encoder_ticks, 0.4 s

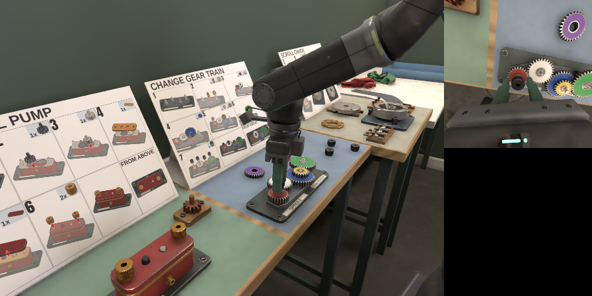R joints -14 19 102 0 60 167, 441 24 72, 0 0 -100, 45 -89 0, 36. Torso joints 377. Camera 57 524 442, 69 -59 -42, -65 -76 -1
1894,2260,3206,2047,2727,3946,36,377

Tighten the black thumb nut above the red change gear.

1894,2260,3206,2046,2727,3665,36,377
